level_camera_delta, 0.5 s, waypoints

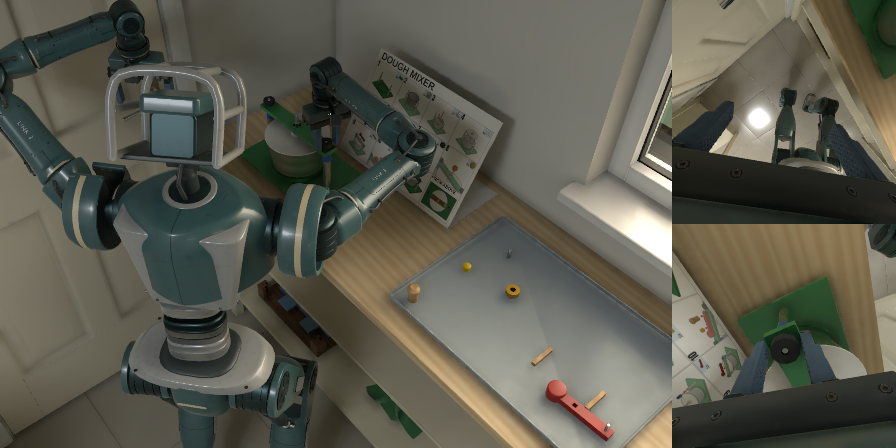R -31 1218 1437, -1 100 0, -87 0 -48, 39. L -436 1026 1360, 0 100 0, 98 0 -17, 110. Base. Camera 2203, -1 73 69, 100 1 0

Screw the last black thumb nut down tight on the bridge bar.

R500500500500501500461 L500500500 B500500500
